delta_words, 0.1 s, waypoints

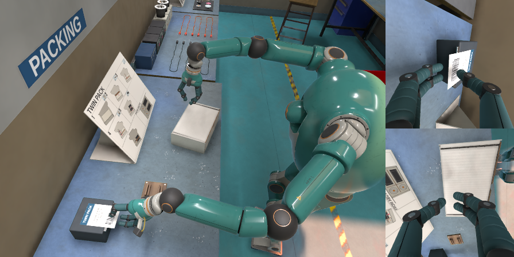R 19 719 911, -8 100 1, 94 8 -33, 14, tips 0 -16 145, 12 15 147, -12 15 147. L -206 821 397, -77 64 7, -63 -77 6, 25, tips 0 22 145, 12 -21 146, -12 -21 146. Base. Camera 901, 4 70 71, 100 -5 0

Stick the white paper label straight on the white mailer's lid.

R right 0 open 1t500500500i500501500m500501500 L left 11 down 2 away 1 tipaway 0 open 1t500500500i500500500m500500500 B501500500
